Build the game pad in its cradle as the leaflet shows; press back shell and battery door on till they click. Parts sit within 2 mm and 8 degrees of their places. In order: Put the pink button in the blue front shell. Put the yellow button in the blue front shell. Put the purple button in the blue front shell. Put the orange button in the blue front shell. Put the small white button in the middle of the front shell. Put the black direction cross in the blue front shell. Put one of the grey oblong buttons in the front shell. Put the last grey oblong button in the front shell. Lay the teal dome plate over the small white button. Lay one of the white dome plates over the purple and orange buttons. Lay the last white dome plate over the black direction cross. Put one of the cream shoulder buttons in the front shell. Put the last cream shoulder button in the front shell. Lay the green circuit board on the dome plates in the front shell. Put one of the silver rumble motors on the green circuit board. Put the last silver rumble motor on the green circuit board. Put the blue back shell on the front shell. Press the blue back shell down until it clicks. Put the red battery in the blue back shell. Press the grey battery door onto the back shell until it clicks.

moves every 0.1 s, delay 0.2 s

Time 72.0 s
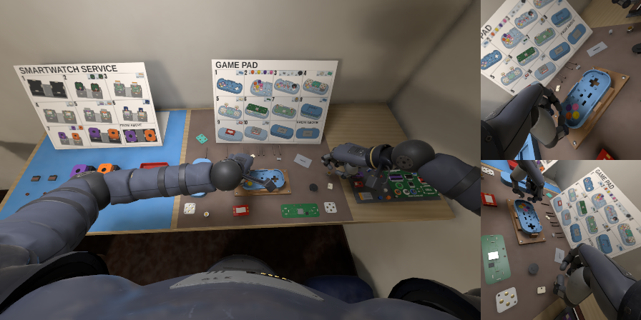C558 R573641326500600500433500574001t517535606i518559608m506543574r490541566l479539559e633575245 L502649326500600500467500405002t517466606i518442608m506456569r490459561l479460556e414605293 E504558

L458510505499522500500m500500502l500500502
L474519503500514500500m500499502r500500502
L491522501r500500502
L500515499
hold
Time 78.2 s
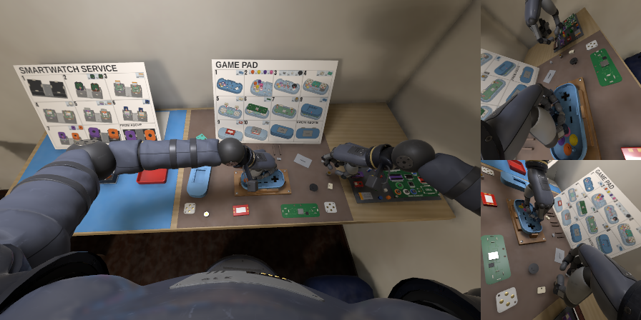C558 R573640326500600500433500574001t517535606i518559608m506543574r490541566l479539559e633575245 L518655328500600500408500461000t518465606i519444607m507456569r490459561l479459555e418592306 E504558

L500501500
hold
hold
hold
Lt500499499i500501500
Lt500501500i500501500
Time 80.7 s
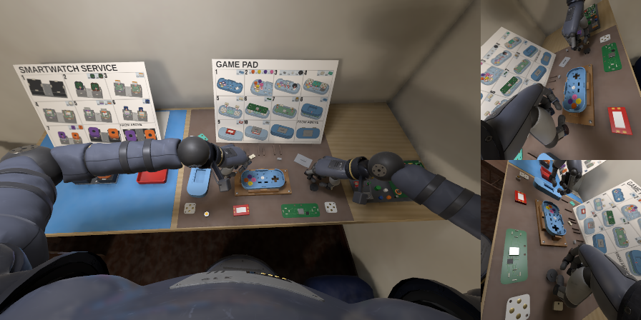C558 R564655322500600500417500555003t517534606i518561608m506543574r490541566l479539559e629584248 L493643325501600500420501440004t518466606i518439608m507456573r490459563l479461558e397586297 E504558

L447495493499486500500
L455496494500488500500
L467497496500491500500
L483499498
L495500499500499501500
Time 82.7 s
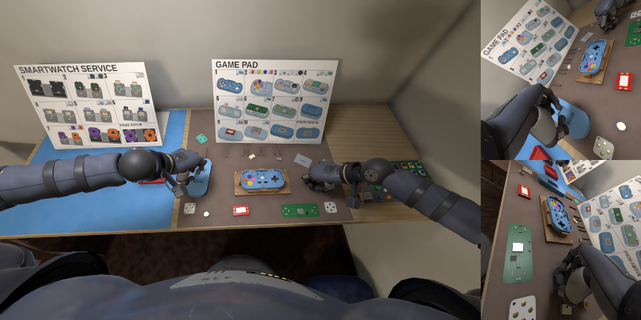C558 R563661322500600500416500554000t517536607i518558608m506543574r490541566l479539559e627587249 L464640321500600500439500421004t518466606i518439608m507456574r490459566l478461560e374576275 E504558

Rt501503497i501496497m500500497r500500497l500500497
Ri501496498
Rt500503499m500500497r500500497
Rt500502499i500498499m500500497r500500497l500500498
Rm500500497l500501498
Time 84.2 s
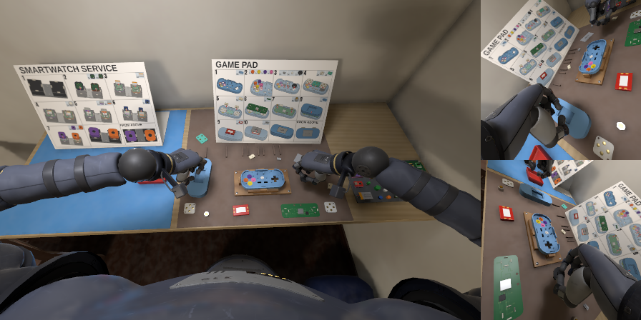C558 R549647324500600500427500568001t517535606i518557608m506544568r490541560l479540555e626588253 L463640321500600500439500421004t518466606i518439608m507456574r490459566l478461560e374576275 E504558

R463509506500514500500t501504498m500500499r499500499l500500499
R479514503501507500500i501496498m500500498r499501498l500501498
R492511501
R498505500500500500500t500502499i501497498l501500500
Rm500500501r500500501
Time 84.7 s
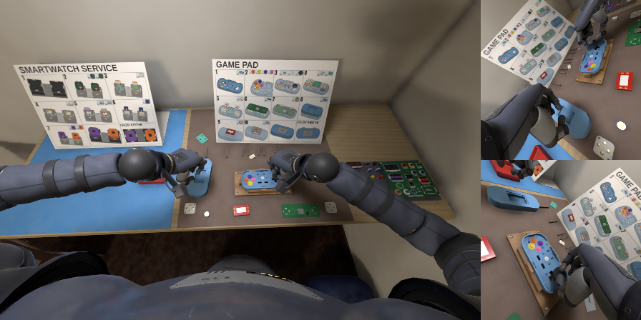C558 R530651327500600500446500584000t518535606i518557608m506544566r490542559l478541553e609606260 L464640321500600500439500421004t518466606i518439608m507456574r490459566l478461560e374576275 E504558

hold
R500500500t500503499m500500502l500500501
R501504500
R502508500
R502509500
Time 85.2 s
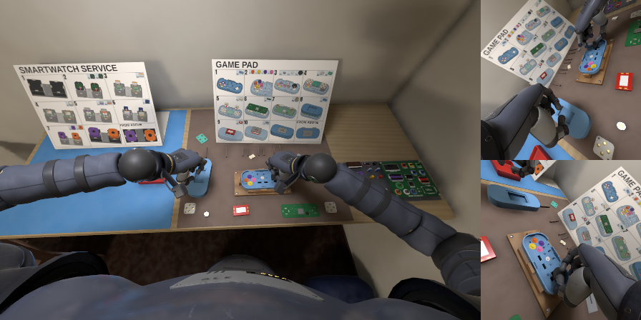C558 R529651328500600500446500584001t517535606i519557608m506544567r490542559l478540554e608607260 L464640321500600500439500421004t518466606i518439608m507456574r490459566l478461560e374576275 E504558

R501507500
hold
hold
hold
R499502500500493500500 L500500501
R499501500500487500500t501504498i500497499m500500499
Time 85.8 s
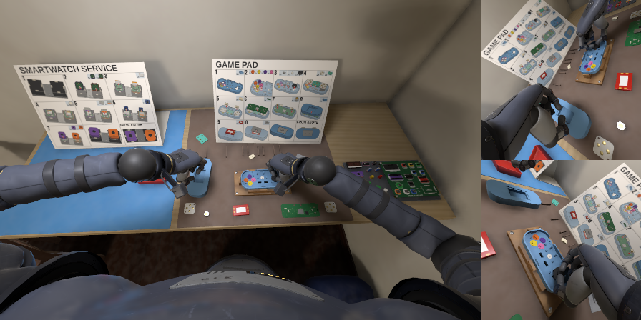C558 R530654328500600500446500584001t517535606i519557607m506544568r490542560l478541554e608608259 L464640321500600500439500421004t518466606i518439608m507456574r490459566l478461560e374576275 E504558

R500501500500497500500i500496499m500500498r500500499l501500499
R500501500500511500500t500505498r500500498
R500501500500517500500m500500498l500501498
R501501500500516500500
R501501500500504500500
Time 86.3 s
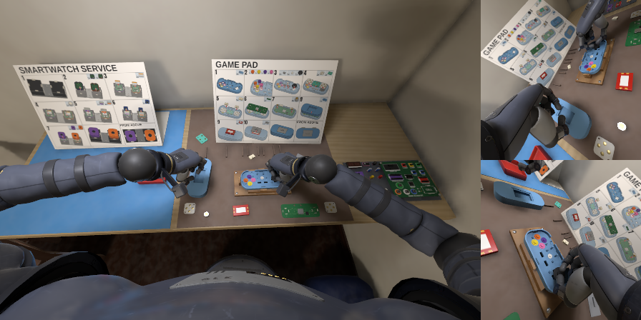C558 R530654328500600501444500583001t517535606i518557608m506544566r490542559l479541554e608607259 L463640321500600500439500421004t518466606i518439608m507456574r490459566l478461560e374576275 E504558

R501501501500490500500
R501501501500483500500
R501502500500483500500
R501502499499496500500
R501502498499511500500
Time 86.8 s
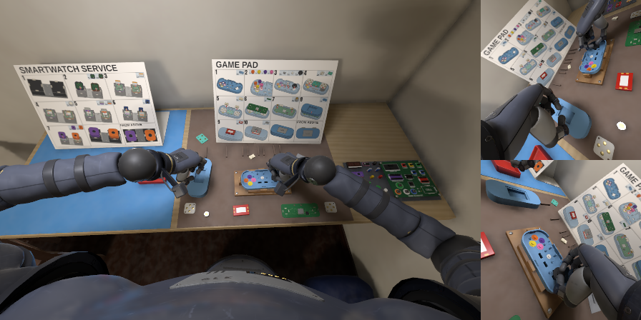C558 R530654328500600501443499582000t518535606i518557608m507544565r490542558l478541552e608607260 L463640321500600500439500421004t518466606i518439608m507456574r490459566l478461560e374576275 E504558

R500502498500517500500
R500501498500516500500
R499499499500504500500t501503499i501496498
R499499500500490500500t501502499i501497498m500500501r500500501l501499501
R500500501500483500500m500500502
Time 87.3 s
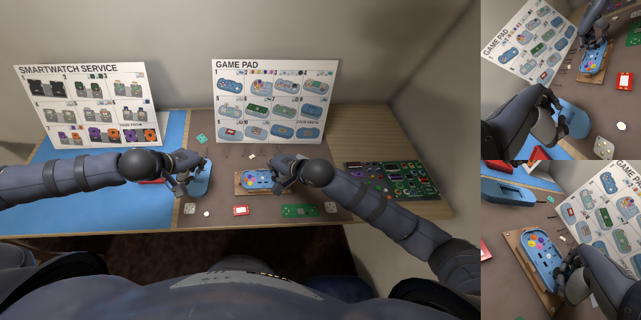C558 R530655327500600500454500589000t517535606i518557608m507544565r490542558l478541552e606610258 L463640321500600500439500421004t518466606i518439608m507456574r490459566l478461560e374576275 E504558

R499500501500483500500r500500502l501499502e510485511
R500500501500496500500t500503499m500500502
R501500500500510500500
R500500499500510500500
hold
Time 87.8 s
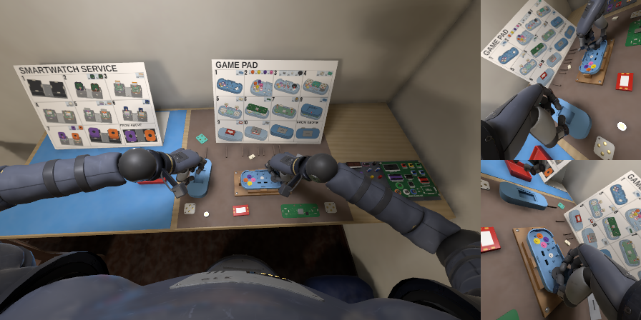C558 R530655328500600500438500579000t518535606i519556608m506544567r490542560l479540554e609605261 L463641321500600500439500421004t518466606i518439608m507456574r490459566l478461560e374576275 E504558

R500501501
hold
R500500500
hold
hold
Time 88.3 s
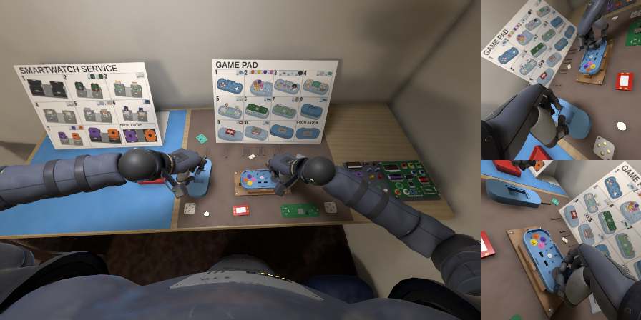C558 R530655328500600500446500584000t517535607i519556608m506544568r490542560l479540554e608607259 L463641321500600500439500421004t518466606i518439608m507456574r490459566l478461560e374576275 E504558

hold
Rt500501499i500499499
Rt500501500i500499500
Rt500498500i500502500
Rt500497500i500503500
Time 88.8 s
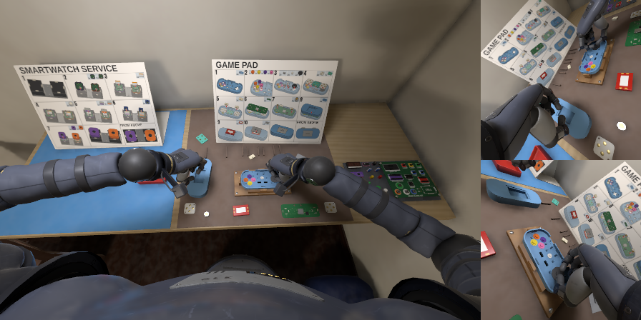C558 R530655328500600500446500584000t517535607i519556608m506544568r490542560l479540554e608607259 L463641321500600500439500421004t518466606i518439608m507456574r490459566l478461560e374576275 E504558

Ri500504500
Rt500499500i499503500m500500503r500499503l500500502
Rm500500505r500499504l500498503
Rt500501500m500500505r500499505
Rr500499503l501499503
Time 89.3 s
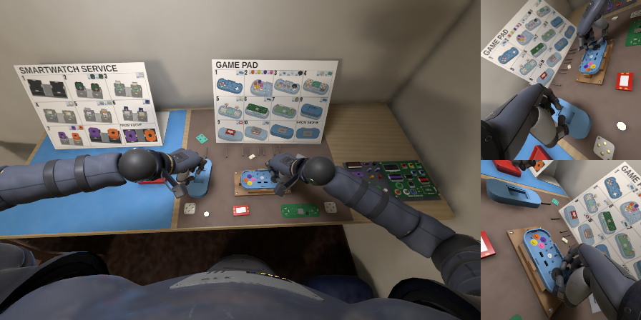C558 R530655328500600500446500584004t517533607i519560608m506544568r490542560l479540555e608607259 L463641321500600500439500421004t518466606i518439608m507456574r490459566l478461560e374576275 E504558

Rm500500502r500500502
Rr500500501
R500493501r500500501
R501480503
R503476510500493500500l500500501
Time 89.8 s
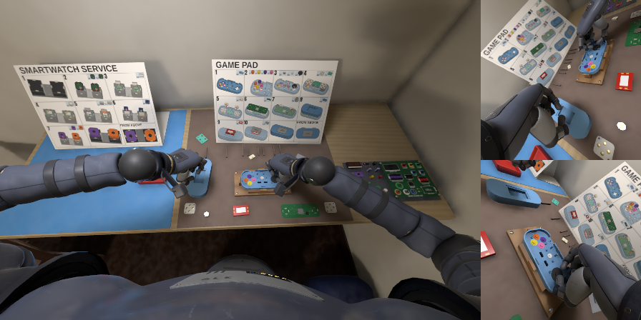C558 R530655328500600500446500584004t517533607i518561608m507544574r490540566l479539559e608607259 L463641321500600500439500421004t518466606i518439608m507456574r490459566l478461560e374576275 E504558

R505484521500479500500
R508493532499469500500
R511497538499465500500
R511501539500465501500
R509506535501467501500
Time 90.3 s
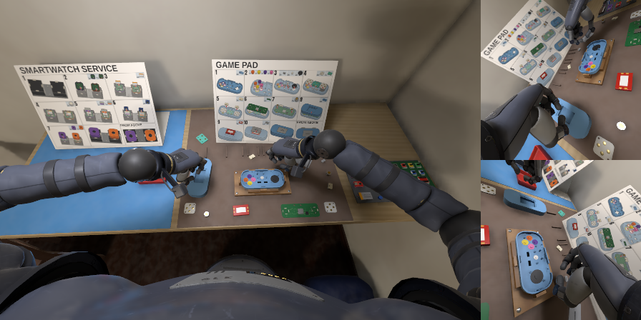C558 R533647338501600499421501561004t517533607i518561608m507544574r490540566l479539560e611599269 L463641321500600500439500421004t518466606i518439608m507456574r490459566l478461560e374576275 E504558

R506513526501475501500
R503521513500487501500
R501521504
R501512500
hold
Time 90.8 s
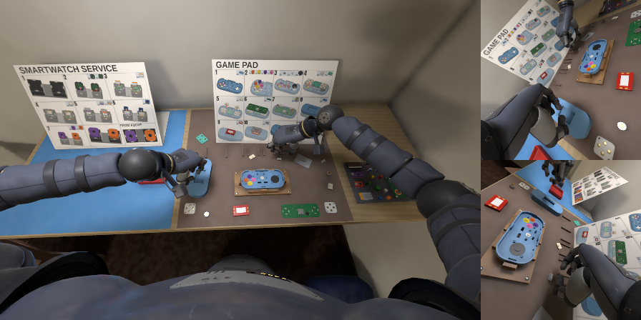C558 R536654352500600499403500523004t517533607i518561608m507544574r490540566l479539560e602595283 L464641321500600500439500421004t518466606i518439608m507456574r490459566l478461560e374576275 E504558

hold
hold
R499507498500497500500
R499514497500494500500
R499514498500495500500
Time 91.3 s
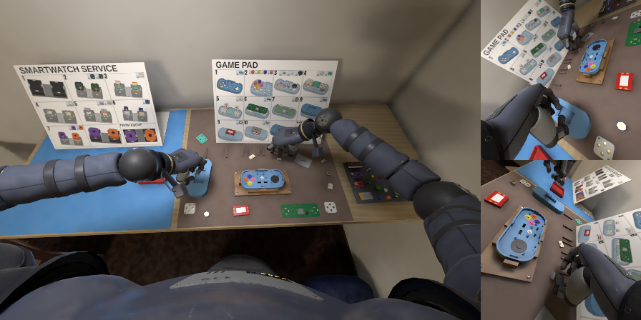C558 R536656352500600500403500522004t517533607i518561608m507544574r490540566l479539560e601596283 L463641321500600500439500421004t518466606i518439608m507456574r490459566l478461560e374576275 E504558

R499510499
R499506499
hold
hold
hold
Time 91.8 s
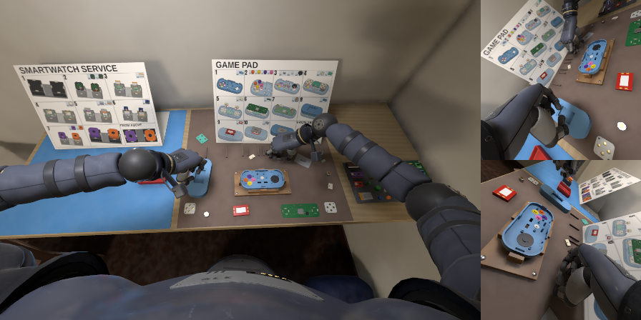C558 R536661351500600500401500517004t517533607i518561608m507544574r490540566l479539560e599598283 L463641321500600500439500421004t518466606i518439608m507456574r490459566l478461560e374576275 E504558

hold
Rt500504500i501495500
hold
Rt500504500i501495500
Rt500498499i500499499
Rt500501498i500497498m500500499r500500499l500501499
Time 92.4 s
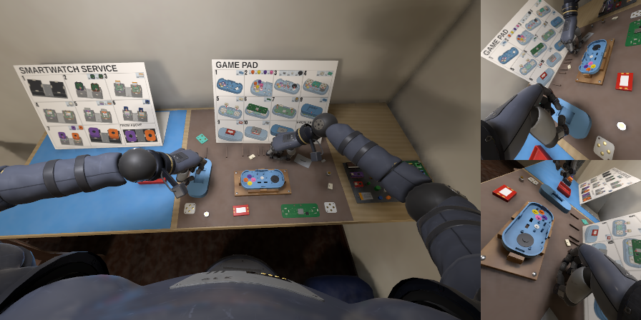C558 R535661351500600500401500517000t517535607i519558609m507544574r490540566l479539560e599598283 L463641321500600500439500421004t518466606i518439608m507456574r490459566l478461560e374576275 E504558

Rt501502497i501496497m500500497r500500497l501500497
Rt501504498
Rm500500497r500500497l501500497
Rm500500497r500500497l500500497
Rm500500497r500500497
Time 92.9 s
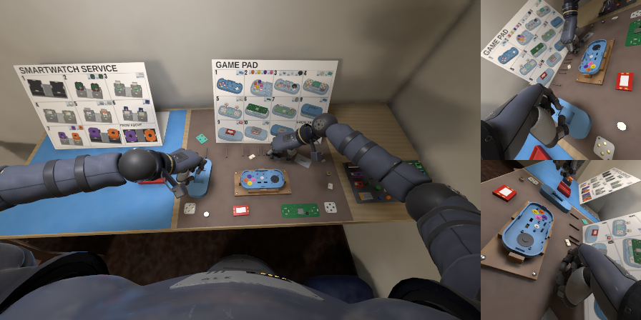C558 R536661351500600500401500517001t518534606i519557608m507544571r490540564l479539557e599598283 L463641321500600500439500421004t518466606i518439608m507456574r490459566l478461560e374576275 E504558

Rm500500497r500500497l500500498
R500494498
R500483495m500500497r500501498l500501499
R501475486
R502472472
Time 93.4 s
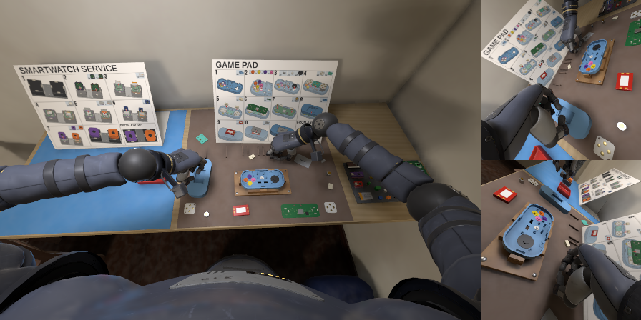C558 R536659350500600500401500517001t518535606i519557608m507544567r490540560l479539554e599598283 L463641321500600500439500421004t518466606i518439608m507456574r490459566l478461560e374576275 E504558

R497476463500498500500m500501499r499501499l500501499
R487482461500496500500
R476489463499494500500
R468496468499491500500
R469504476500491500500
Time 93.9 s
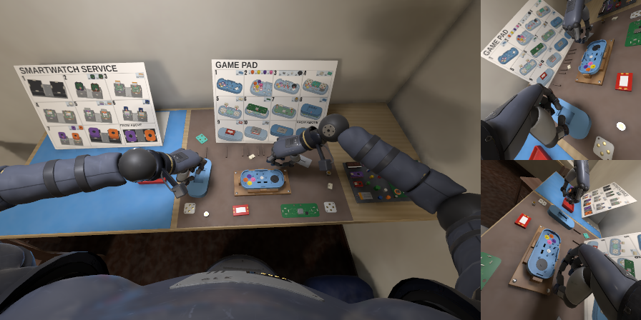C558 R532647334500600501401500513001t518535606i519557608m507545565r490542558l478541553e609595276 L463641322500600500439500421004t518466606i518439608m507456574r490459566l478461560e374576275 E504558

R478511484500494500500
R489511491
R497506496
hold
hold
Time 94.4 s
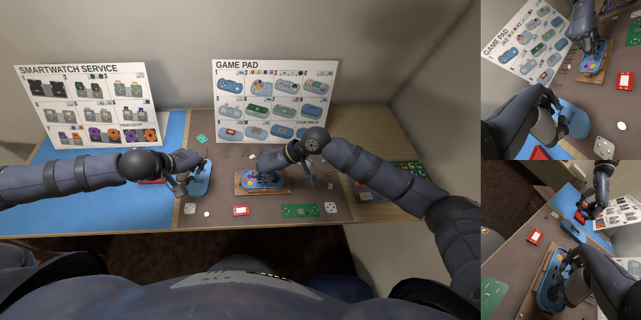C558 R521650324500600500400500503001t518535606i519557608m507545565r490542558l478541553e606598276 L464641321500600500439500421004t518466606i518439608m507456574r490459566l478461560e374576275 E504558

hold
R499504501500501500500
R500509500500502500500
R500509500
R500507500
R499505500
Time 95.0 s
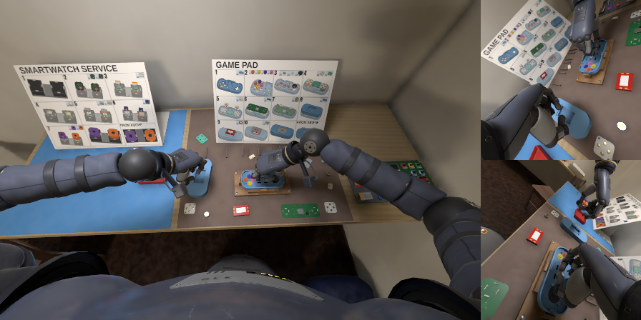C558 R521652324500600500400500504001t518535606i519557608m507545565r490542558l478541553e605599276 L464641321500600500439500421004t518466606i518439608m507456574r490459566l478461560e374576275 E504558

R500505500
hold
hold
hold
Rt500503499i500497499r500501499
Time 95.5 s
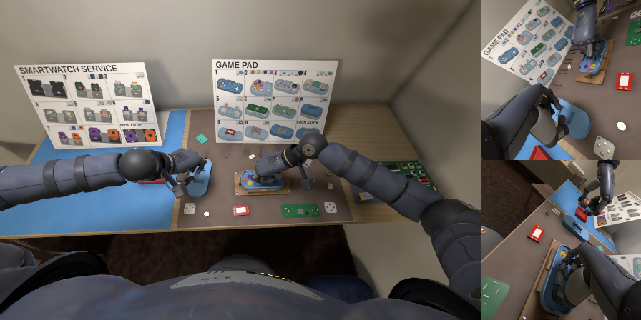C558 R521655324500600500400500504001t518534606i519557608m507545565r490542558l478541553e605600275 L463641321500600500439500421004t518466606i518439608m507456574r490459566l478461560e374576275 E504558

Rt500501500i500499500r500500499
Rt500499500i500501500r500499500
Rt500498500i500502500r500500501
hold
Rt500499500i500503500m500499504r500500502l500499502
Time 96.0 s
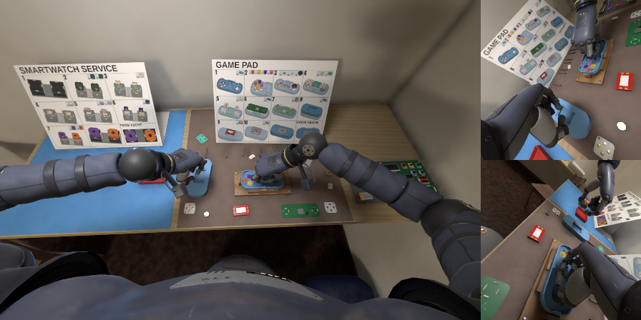C558 R521655324500600500400500504002t518534606i519557608m507545565r490541558l478541552e605600275 L463641321500600500439500421004t518466606i518439608m507456574r490459566l478461560e374576275 E504558

Ri499502500m500500506r500500503l500499504
Rm500499507r500500504l500499503
R500498500m500500505r500500504
R502486501m500499504r500500502l501500502
R508475503500499500500r500500502
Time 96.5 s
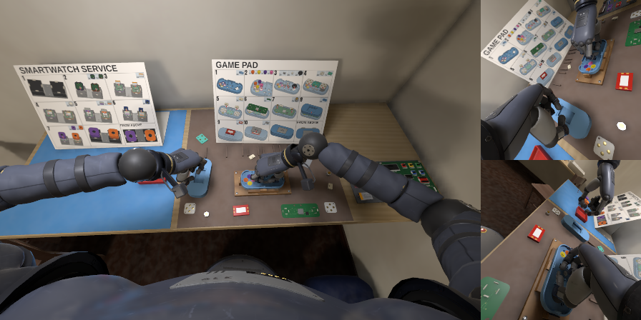C558 R521655324500600500400500504004t518533606i518560608m507544571r490541562l478540556e605600275 L463641321500600500439500421004t518466606i518439608m507456574r490459566l478461560e374576275 E504558

R524478511500495500500r500500502
R541488518500490500500l500500502
R550496522499487500500r500499501
R552499523499487500500r500499501
R551500523500488500500l501500501
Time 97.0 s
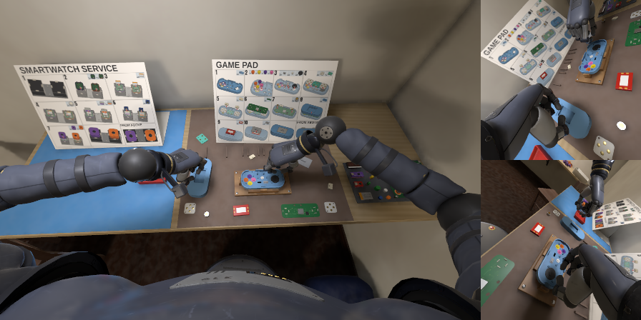C558 R534646330500600501400500494004t518533606i518561608m507543574r490541565l478539558e610595276 L464641321500600500439500421004t518466606i518439608m507456574r490459566l478461560e374576275 E504558

R550500523500488500500
R550500523500487500500
R551501523500487499500e495487517
R550505523500488499500
R545510521500489499500
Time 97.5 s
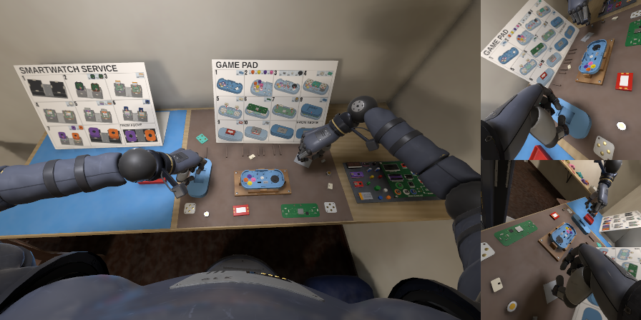C558 R561646342499600500404499471004t518533606i518561608m507543574r490540566l479539559e611589280 L463641321500600500439500421004t518466606i518439608m507456574r490459566l478461560e374576275 E504558

R528519512500493499500
R510524504500497499500
R502517500
R500506500
hold
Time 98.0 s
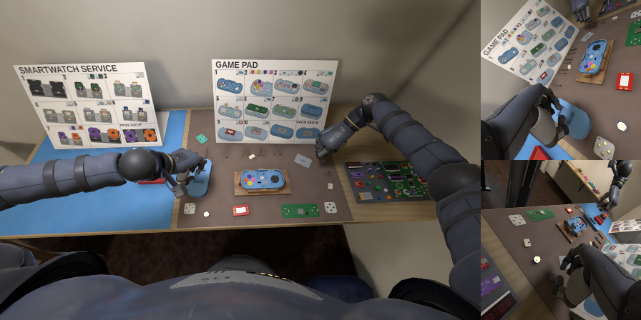C558 R577655349499600499409499459004t518533606i518561608m507543574r490540566l479539559e604587288 L463640321500600500439500421004t518466606i518439608m507456574r490459566l478461560e374576275 E504558

hold
R500508498500494500500
R500514497500488500500
R499514498500491500500
R500510500
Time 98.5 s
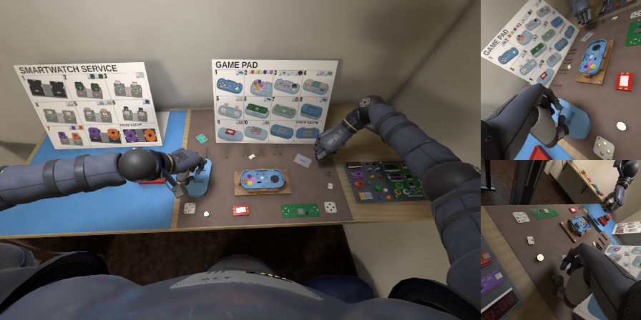C558 R577657349500600500412500453004t518533606i518561608m507543574r490540566l479539559e602588289 L463640321500600500439500421004t518466606i518439608m507456574r490459566l478461560e374576275 E504558

R501506499
R500502499501499500500
hold
hold
Rt500504500i501496500
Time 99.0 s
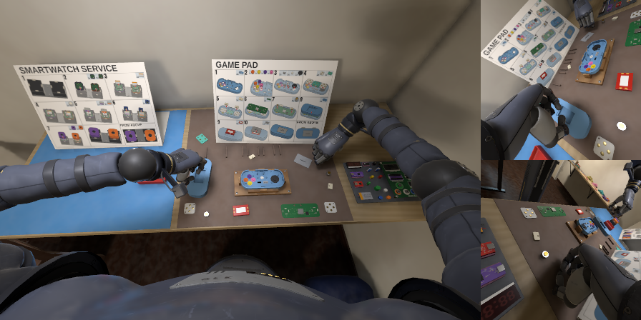C558 R577661349500600500415500448004t518533606i518561608m507543574r490540566l479539559e598589291 L463640321500600500439500421004t518466606i518439608m507456574r490459566l478461560e374576275 E504558

Rt500505500i501495500
hold
Rt500498500i500499500
Rt500501498i500497498m500500499r500500499l500500499
Rt500503497i500496497m500500497r500500497l500500497
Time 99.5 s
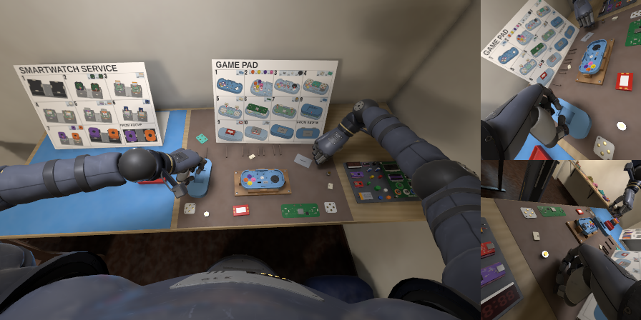C558 R577661349500600501415500448000t518535607i519558608m507543574r490540566l479539559e599589291 L463640321500600500439500421004t518466606i518439608m507456574r490459566l478461560e374576275 E504558

Rt500504498
Ri501496498m500500497r500500497
Rm500500497r500500497l501501498
Rm500500497l501501498
Rm500500497r500500497l501501498
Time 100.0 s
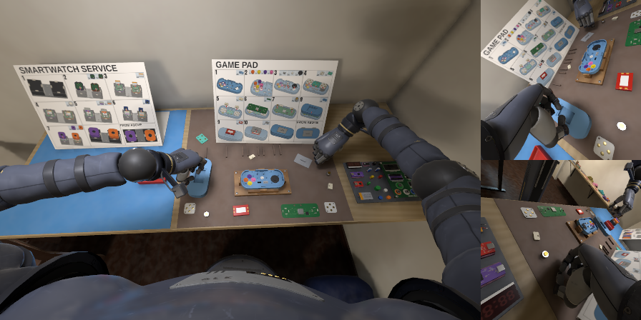C558 R577661349500600500415500448001t517534606i519557608m507543571r490540562l479539557e599589291 L463640321500600500439500421004t518466606i518439608m507456574r490459566l478461560e374576275 E504558

R500498500m500500497r500501497l500500498
R500486500
R498474499500501500500m500501498l500501498
R489467495500503500500
R476468490500506500500m500501498r500501499e521493487
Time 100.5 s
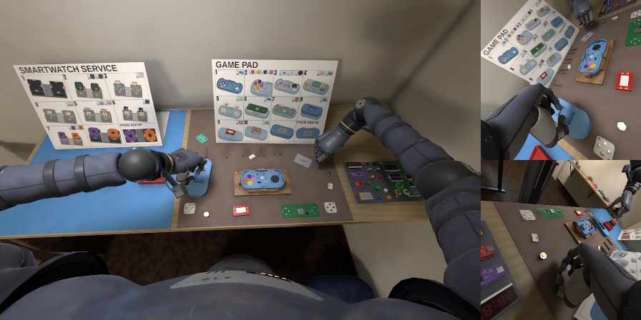C558 R577657349500600501415500448001t518534606i519557608m507543566r490541559l479540553e600588290 L463641321500600500439500421004t518466606i518439608m507456574r490459566l478461560e374576275 E504558

R464480485499510500500
R456493482499512500500
R452499481500513501500
R451500481500513501500
R452500481500513501500
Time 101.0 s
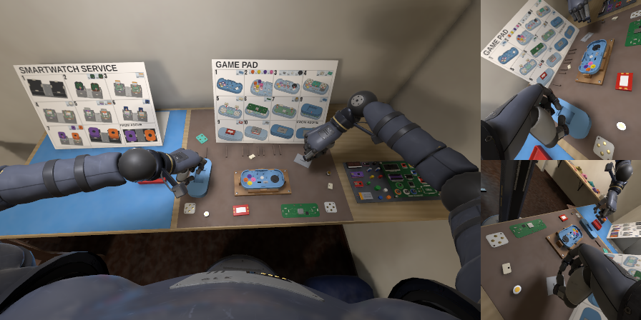C558 R560646342501600500408501462001t518534606i519557608m507544564r490542558l479541552e609587284 L463640321500600500439500421004t518466606i518439608m507456574r490459566l478461560e374576275 E504558

R452500481500513501500
R452500481500513500500
R452500480500513500500e494508499
R452500481500513501500
R455502482500514501500
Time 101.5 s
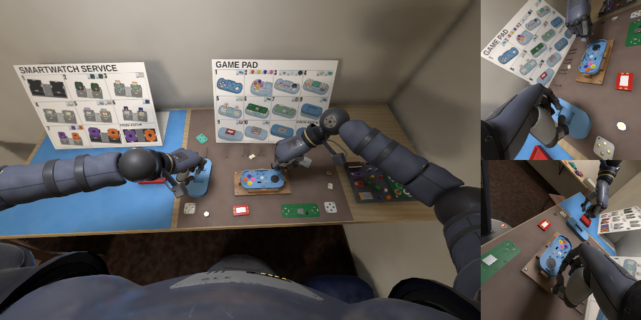C558 R533646331501600500401501486001t518534606i519557608m507544564r490542558l479541552e608593279 L463640321500600500439500421004t518466606i518439608m507456574r490459566l478461560e374576275 E504558

R466508486500510501500
R479512491
R491509496500501500500
hold
hold
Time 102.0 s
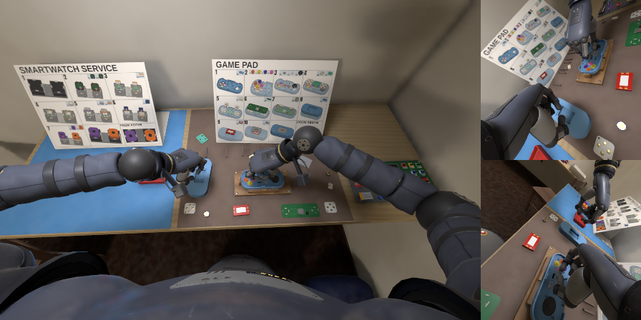C558 R515650324500600500400500502001t518534606i519557608m507544564r490542558l479541552e603599279 L464640321500600500439500421004t518466606i518439608m507456574r490459566l478461560e374576275 E504558

hold
R500505500500501500500
R500509500500502500500
R500509500
R500507500
R500506500
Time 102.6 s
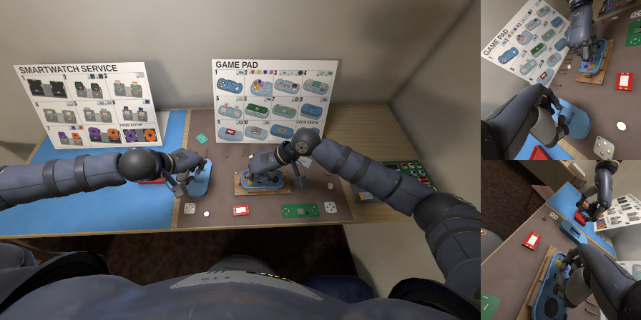C558 R515652324500600500400500504001t518534606i519557608m507544564r490542558l479541552e602600278 L464640321500600500439500421004t518466606i518439608m507456574r490459566l478461560e374576275 E504558

R500505500
hold
hold
hold
Rt500502499i500498499 L499501512500491500500t500509501i499491500
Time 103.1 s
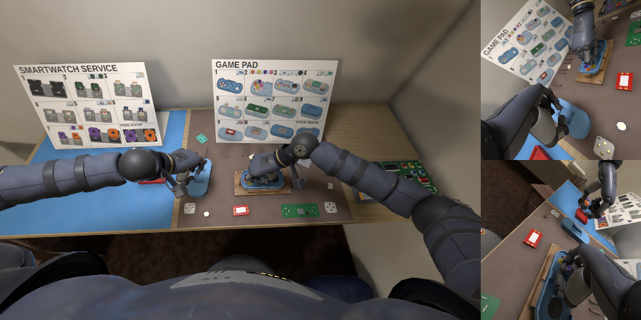C558 R515655324500600500400500504001t518534606i519557608m507544564r490542558l479541552e602601278 L463640321500600500439500421004t518466606i518439608m507456574r490459566l478461560e374576275 E504558

Rt500501500i500499500 L498503526500480500500t499516502i498484500e510510512
R500500500t500498500i500502500 L497504538500472500500t498514501e517515518
R500498500t500497500 L496505546500467500500t498509500e523520522
R501488500t500498500i500503500m500500501 L496505549500464500500t499503499e528522524
R505477501500501500500t500501500i499503500m500499505r500499504l500500502 L496505550500463500500e533521526
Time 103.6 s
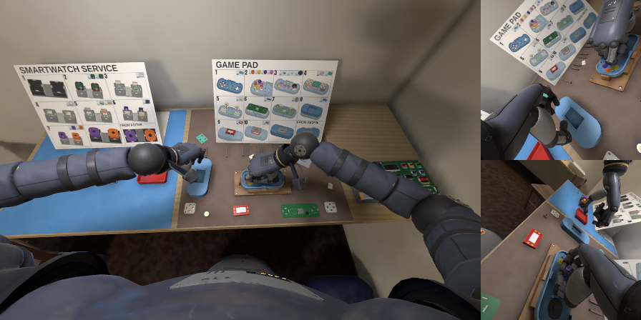C558 R515655324500600500400500504002t517534606i519557608m507544564r490542558l479541552e602601278 L462642331500600500461500408024t517480608i516426608m507456574r490459566l478461560e378580280 E504558

R518476501500507500500t500501500m500500506l500500503 L496505549501463501500
R534482500500514500500m500500506l500498505 L496505549501464501500
R545488501500518500500m499500505r500500502l500499503 L496504549501464501500
R549493501500519500500m499500502r500500502 L497506547500465501500e546509527
R550495502499519500500m500500502r500500502l500500502 L498515537500472501500e541507521
